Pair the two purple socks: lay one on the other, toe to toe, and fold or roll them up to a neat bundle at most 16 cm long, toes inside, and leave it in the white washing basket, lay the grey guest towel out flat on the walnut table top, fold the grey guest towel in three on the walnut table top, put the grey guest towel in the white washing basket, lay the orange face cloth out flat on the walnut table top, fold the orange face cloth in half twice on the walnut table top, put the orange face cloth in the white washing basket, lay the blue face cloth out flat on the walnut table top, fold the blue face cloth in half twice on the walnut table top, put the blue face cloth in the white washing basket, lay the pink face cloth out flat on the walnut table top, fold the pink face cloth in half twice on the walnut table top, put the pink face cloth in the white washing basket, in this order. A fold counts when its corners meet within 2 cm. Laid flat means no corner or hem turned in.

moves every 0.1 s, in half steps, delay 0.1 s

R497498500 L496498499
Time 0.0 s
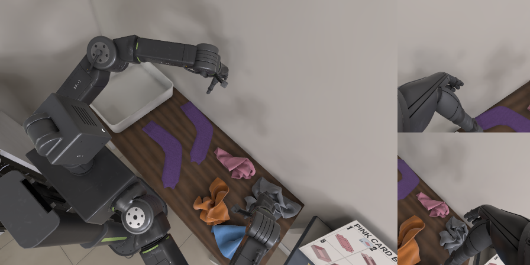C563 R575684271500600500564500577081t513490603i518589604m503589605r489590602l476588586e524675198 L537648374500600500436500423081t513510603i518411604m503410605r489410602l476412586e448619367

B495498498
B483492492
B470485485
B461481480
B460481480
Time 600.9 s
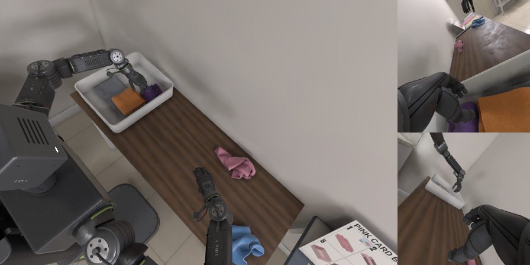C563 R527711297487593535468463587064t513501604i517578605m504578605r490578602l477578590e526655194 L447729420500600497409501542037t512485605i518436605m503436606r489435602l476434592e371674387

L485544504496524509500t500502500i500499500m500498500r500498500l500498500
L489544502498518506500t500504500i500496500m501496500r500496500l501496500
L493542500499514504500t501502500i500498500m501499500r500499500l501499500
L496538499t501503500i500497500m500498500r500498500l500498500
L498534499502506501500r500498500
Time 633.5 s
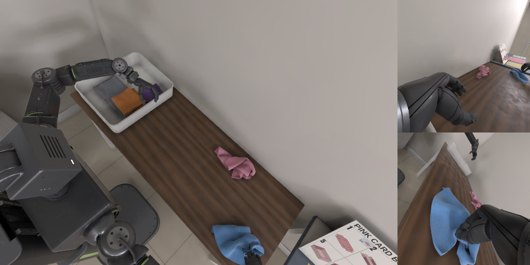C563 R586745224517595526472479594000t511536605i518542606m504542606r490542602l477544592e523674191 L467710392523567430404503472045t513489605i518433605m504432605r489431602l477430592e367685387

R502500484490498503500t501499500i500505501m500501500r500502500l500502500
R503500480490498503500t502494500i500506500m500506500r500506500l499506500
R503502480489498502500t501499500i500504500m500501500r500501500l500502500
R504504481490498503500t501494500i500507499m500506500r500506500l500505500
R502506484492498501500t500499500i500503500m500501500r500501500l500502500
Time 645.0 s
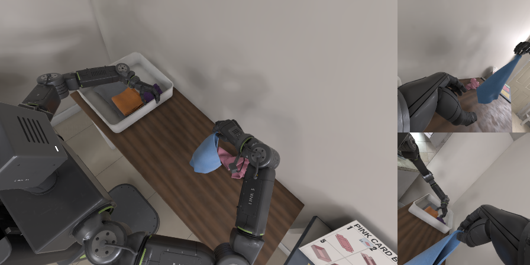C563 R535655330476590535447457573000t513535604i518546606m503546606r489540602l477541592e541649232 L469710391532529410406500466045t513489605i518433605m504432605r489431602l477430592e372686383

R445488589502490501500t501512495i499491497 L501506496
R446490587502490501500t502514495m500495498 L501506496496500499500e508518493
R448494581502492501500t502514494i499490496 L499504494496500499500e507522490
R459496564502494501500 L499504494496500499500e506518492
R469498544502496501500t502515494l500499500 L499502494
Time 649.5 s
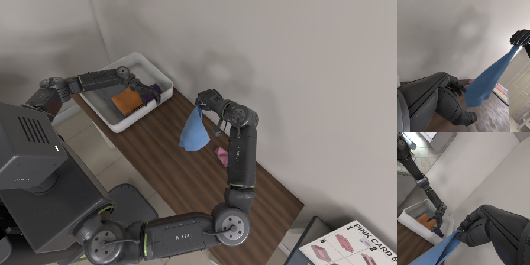C563 R522653353471590533442456568000t512534604i518546606m504545606r489539602l477540592e541647254 L470712390533524409406500466045t513489605i518433605m504432605r489431602l477430592e373690381

hold
hold
hold
hold
hold
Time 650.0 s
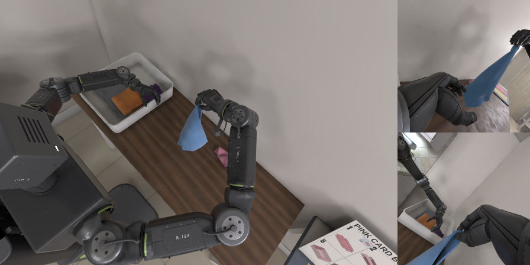C563 R522653353471590533442456568000t512534604i518546606m504545606r489539602l477540592e541647254 L470712390533524409406500466045t513489605i518433605m504432605r489431602l477430592e373690381

hold
hold
hold
hold
hold
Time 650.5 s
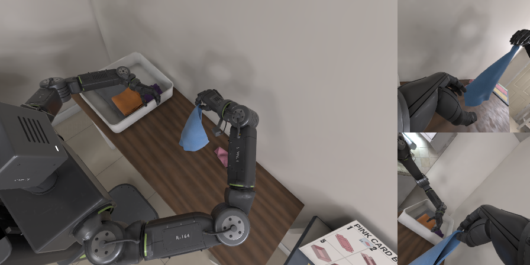C563 R522653353471590533442456568000t512534604i518546606m504545606r489539602l477540592e541647254 L470712390533524409406500466045t513489605i518433605m504432605r489431602l477430592e373690381

hold
hold
hold
hold
hold
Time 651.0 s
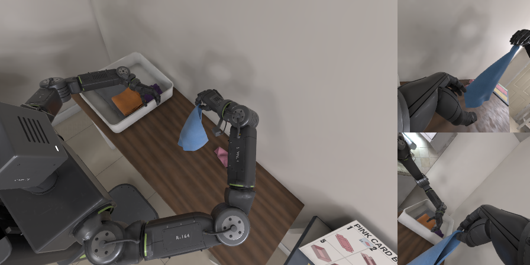C563 R522653353471590533442456568000t512534604i518546606m504545606r489539602l477540592e541647254 L470712390533524409406500466045t513489605i518433605m504432605r489431602l477430592e373690381

hold
hold
hold
hold
hold
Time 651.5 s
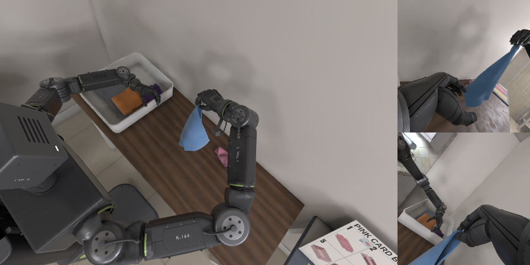C563 R522653353471590533442456568000t512534604i518546606m504545606r489539602l477540592e541647254 L470712390533524409406500466045t513489605i518433605m504432605r489431602l477430592e373690381

hold
hold
hold
hold
hold
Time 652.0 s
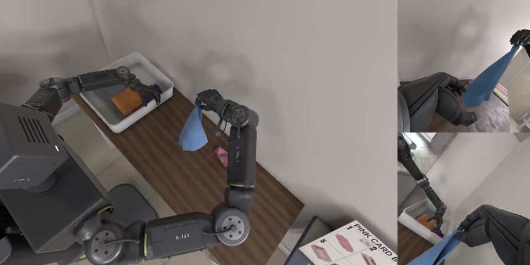C563 R522653353471590533442456568000t512534604i518546606m504545606r489539602l477540592e541647254 L470712390533524409406500466045t513489605i518433605m504432605r489431602l477430592e373690381

hold
hold
hold
hold
hold
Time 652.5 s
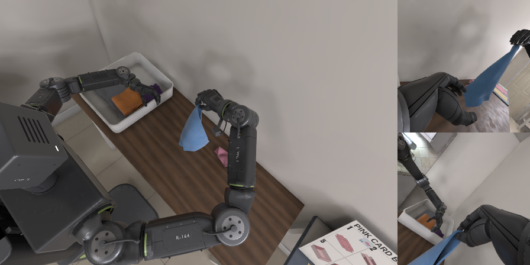C563 R522653353471590533442456568000t512534604i518546606m504545606r489539602l477540592e541647254 L470712390533524409406500466045t513489605i518433605m504432605r489431602l477430592e373690381

hold
hold
hold
hold
hold
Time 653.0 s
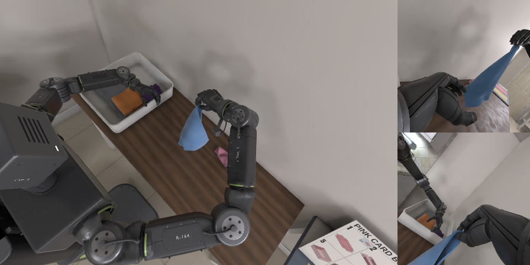C563 R522653353471590533442456568000t512534604i518546606m504545606r489539602l477540592e541647254 L470712390533524409406500466045t513489605i518433605m504432605r489431602l477430592e373690381

hold
hold
hold
hold
hold
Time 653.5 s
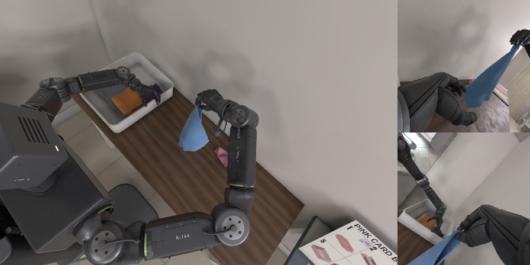C563 R522653353471590533442456568000t512534604i518546606m504545606r489539602l477540592e541647254 L470712390533524409406500466045t513489605i518433605m504432605r489431602l477430592e373690381

hold
hold
hold
hold
hold
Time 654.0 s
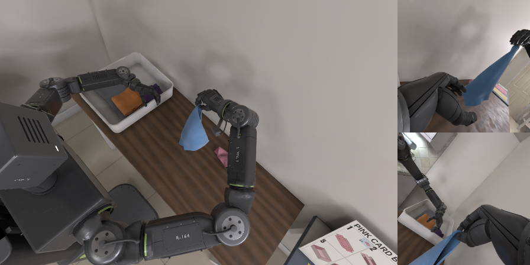C563 R522653353471590533442456568000t512534604i518546606m504545606r489539602l477540592e541647254 L470712390533524409406500466045t513489605i518433605m504432605r489431602l477430592e373690381

hold
hold
hold
hold
hold
hold
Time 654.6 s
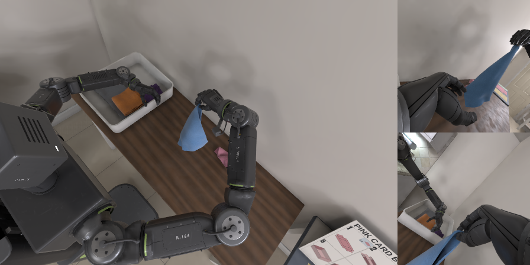C563 R522653353471590533442456568000t512534604i518546606m504545606r489539602l477540592e541647254 L470712390533524409406500466045t513489605i518433605m504432605r489431602l477430592e373690381

hold
hold
hold
hold
hold
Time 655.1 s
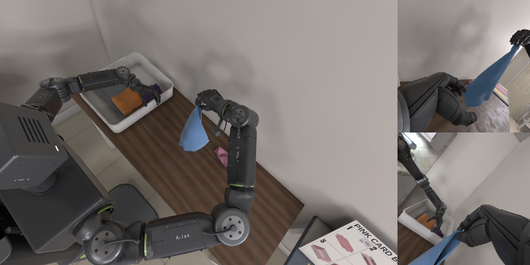C563 R522653353471590533442456568000t512534604i518546606m504545606r489539602l477540592e541647254 L470712390533524409406500466045t513489605i518433605m504432605r489431602l477430592e373690381

hold
hold
hold
hold
hold
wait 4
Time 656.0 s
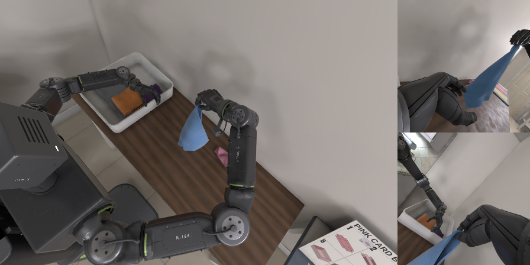C563 R522653353471590533442456568000t512534604i518546606m504545606r489539602l477540592e541647254 L470712390533524409406500466045t513489605i518433605m504432605r489431602l477430592e373690381

hold
hold
hold
hold
hold
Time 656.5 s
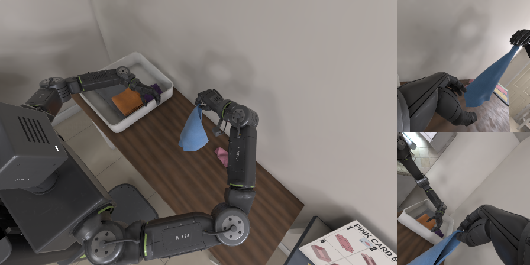C563 R522653353471590533442456568000t512534604i518546606m504545606r489539602l477540592e541647254 L470712390533524409406500466045t513489605i518433605m504432605r489431602l477430592e373690381

hold
hold
hold
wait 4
R500498497502504501500 L498498496500498500500
R500498497503510502500 L496498495500496500500
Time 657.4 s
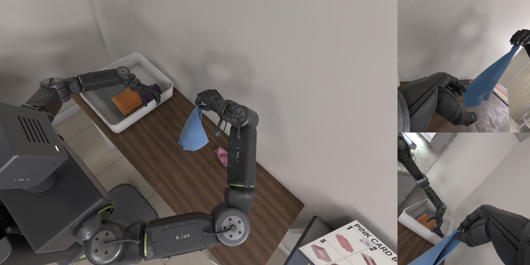C563 R522653353471590534443455569000t512534604i518546606m504545606r489539602l477540592e541647254 L470712390534524409406500465045t513489605i518433605m504432605r489431602l477430592e373690381

R501498496505520506500 L495498494500494500500
R501498496507528508500 L493498492500492500500
R504500495508536509500 L493498490500490500500
R504500495508540509500 L494500488500490500500
R502500497508540509500 L494498488500488500500e478508489
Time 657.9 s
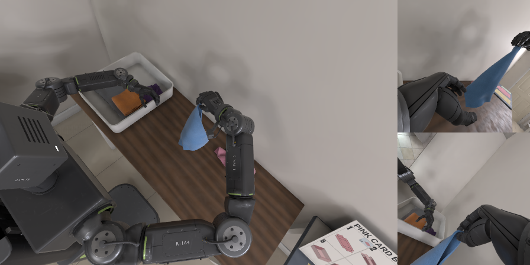C563 R523653353475586544461450577000t512534604i518546606m504545606r489539602l477540592e542647245 L469712389539524411408500460045t513489605i518433605m504432605r489431602l477430592e368689380

R502500497510540507500t501508497i499494498 L494498488500488500500e480510487
R501500498510538507500t501507498e496466459 L493498490500488500500
R496498499511536506500t501508497e485420464 L493498490500490500500
R490498500511532506500t502510497i499493498 L493498490500490500500
R494498498509532504500t502512496i499492497m500496498 L494500488500492500500
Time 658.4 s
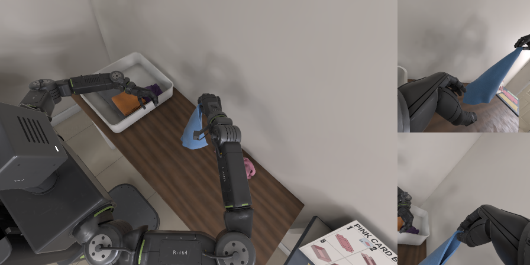C563 R522653354485581557488442580000t512534604i517545606m504545606r489539602l477540592e539634237 L468712386547525415413500451045t513489605i518433605m504432605r489431602l477430592e363690377

R504498495506532505500t502513495 L494498488501492498500
R513496492508538503500t502515494i500491496m500495497r500499500e421352518 L493500490500490500500
R513496492509540502500i500490496e436396522 L494498488500490500500e483502490
R514498495507544500500e453432522 L495498486500488500500e482506487
R510504497507544500500e469458524 L495498486500488500500e481506486
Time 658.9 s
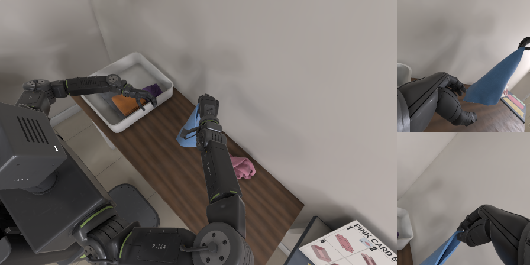C563 R524652354497577564510436576000t512535604i519545605m503546606r489538602l477540592e526606238 L467712385553524419416500446045t513489605i518433605m504432605r489431602l477430592e359690375

R505506496504544501500e473466529 L495498486500488500500
R501504498506542499500 L494498485500488500500
R500502500506542499500t503515494e475474539 L493500482501488498500
R499502502507542500500e483484542 L493500482501488498500
R499502502507542500500e489492544 L493498482500488500500
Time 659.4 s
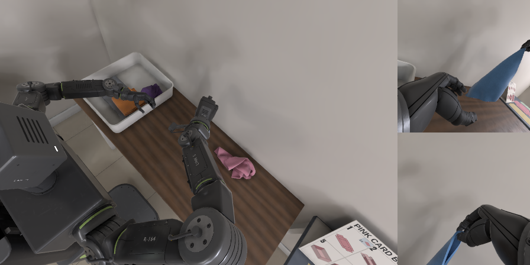C563 R526653354520573566537432564000t511535604i519544605m503546606r489538602l477540592e520599245 L466712382561525425422500437045t513489605i518433605m504432605r489431602l477430592e354689373

R499504502506542499500e493498550 L495498484500488500500
R499502502506540499500e495504549 L495498484500490500500e484504488
R497500500506538499500e498508549 L495500484500490500500e485508486
R498500499504530498500e503512540 L495498486500492500500
R498500499502522497500t503513495i498493497m501495498 L497498488500494500500
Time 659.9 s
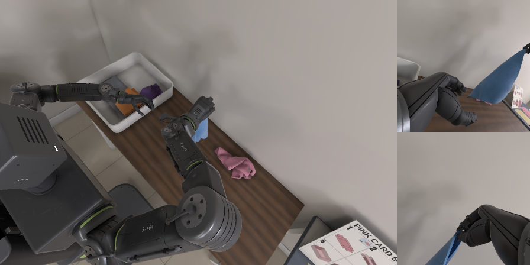C563 R526653354539570560552430548000t511535604i519544605m503546606r489538602l477540592e519600254 L465712379567525430428500431045t513489605i518433605m504432605r489431602l477430592e350689371

R500500497501512498500t502508497i498495498m501496498 L499498492
Rt502506498i499496499
Rm500496499
hold
hold
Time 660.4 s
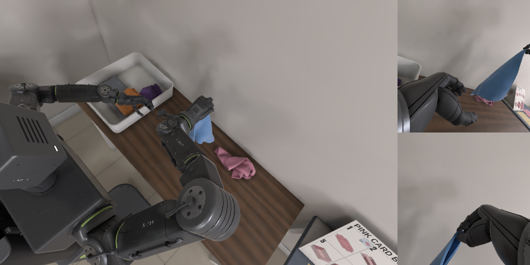C563 R527653354541570559554429546000t511534604i518545606m503545606r489538602l477540592e519600257 L465712378567525430428500431045t513489605i518433605m504432605r489431602l477430592e349689370

hold
hold
R501498496t502508498 L501498496
hold
hold
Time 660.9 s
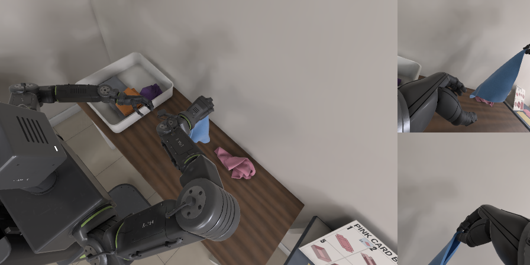C563 R527653354541570559554429546000t511534605i518545606m503545606r489538602l477540592e519600257 L466712378567525430428500431045t513489605i518433605m504432605r489431602l477430592e350689370

Ri499495498
hold
hold
hold
hold
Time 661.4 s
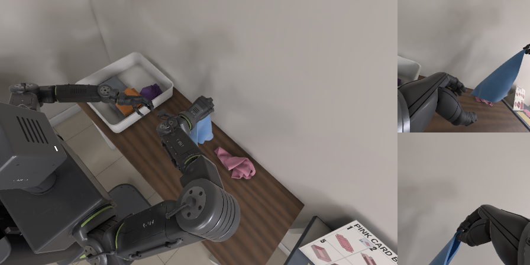C563 R527653354541570559554429546000t511534605i518545606m503546606r489538602l477540592e519600256 L466712378567525430428500431045t513489605i518433605m504432605r489431602l477430592e350689370

hold
hold
hold
hold
hold
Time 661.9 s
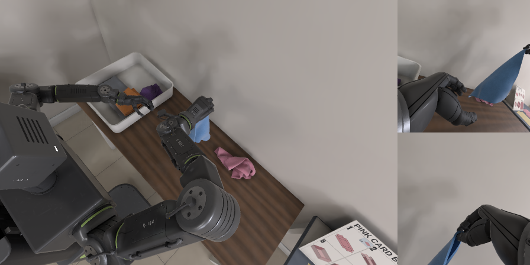C563 R527653354541570559554429546000t511534605i518545606m503546606r489538602l477540592e519600256 L466712378567525430428500431045t513489605i518433605m504432605r489431602l477430592e350689370

hold
hold
hold
hold
hold
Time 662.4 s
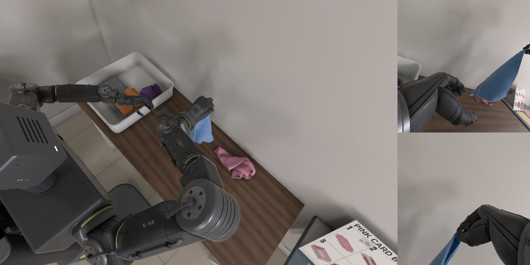C563 R527653354541570559554429546000t511534605i518545606m503546606r489538602l477540592e519600257 L466712378567525430428500431045t513489605i518433605m504432605r489431602l477430592e350689370

hold
hold
hold
hold
hold
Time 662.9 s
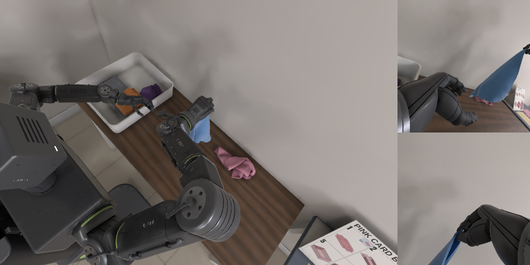C563 R527653354541570559554429546000t511534605i518545606m503546606r489538602l477540592e519600256 L466712378567525430428500431045t513489605i518433605m504432605r489431602l477430592e350689370

hold
hold
hold
hold
hold
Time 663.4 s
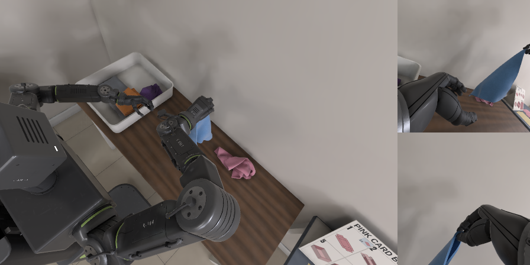C563 R527653354541570559554429546000t511534605i518545606m503546606r489538602l477540592e519600256 L466712378567525430428500431045t513489605i518433605m504432605r489431602l477430592e350689370

hold
hold
hold
hold
hold
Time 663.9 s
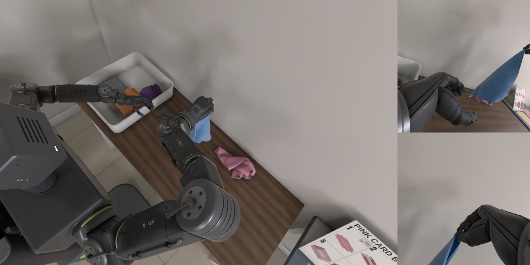C563 R527653354541570559554429546000t511534605i518545606m503546606r489538602l477540592e519600257 L466712378567525430428500431045t513489605i518433605m504432605r489431602l477430592e350689370

hold
hold
hold
hold
hold
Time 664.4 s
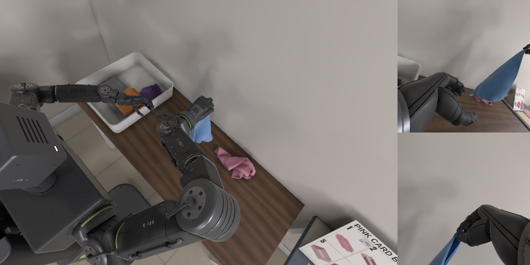C563 R527653354541570559554429546000t511534605i518545606m503546606r489538602l477540592e519600257 L466712378567525430428500431045t513489605i518433605m504432605r489431602l477430592e350689370

hold
hold
hold
hold
hold
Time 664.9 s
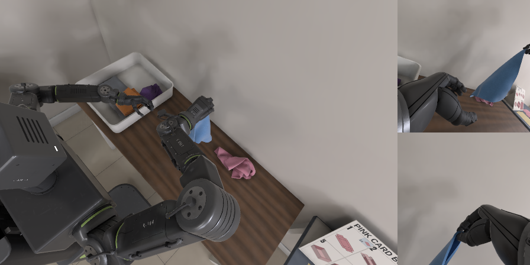C563 R527653354541570559554429546000t511534605i518545606m503546606r489538602l477540592e519600257 L466712378567525430428500431045t513489605i518433605m504432605r489431602l477430592e350689370

hold
hold
hold
hold
hold
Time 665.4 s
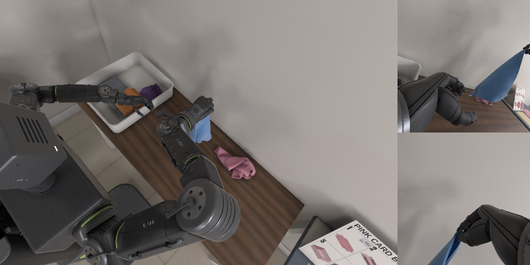C563 R527653354541570559554429546000t511534605i518545606m503546606r489538602l477540592e519600256 L466712378567525430428500431045t513489605i518433605m504432605r489431602l477430592e350689370

hold
hold
hold
hold
hold
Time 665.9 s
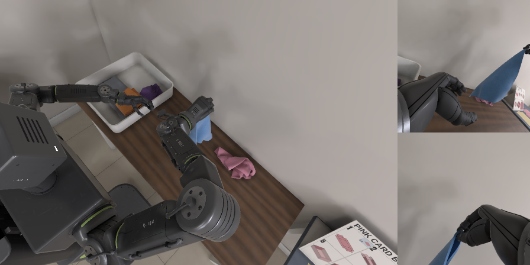C563 R527653354541570559554429546000t511534605i518545606m503546606r489538602l477540592e519600256 L466712378567525430428500431045t513489605i518433605m504432605r489431602l477430592e350689370

hold
hold
hold
hold
hold
